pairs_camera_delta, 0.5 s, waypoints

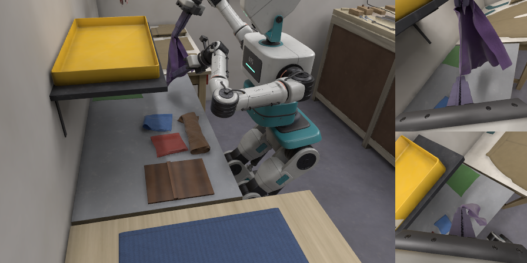R -100 -447 1413, -51 71 49, 64 -7 77, 3. L -99 -261 1415, -72 25 65, 63 -15 76, 2. Base. Camera 756, 1 -83 -56

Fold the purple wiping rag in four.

R: position x=+8 y=-1 z=+22 rotation rx=+4.2 ry=-11.3 rz=-10.4 grip=-3 | L: position x=+21 y=-10 z=-21 rotation rx=-11.6 ry=+6.7 rz=-1.6 grip=-1 | base forward=+0 left=+0 turn_left=+0.0
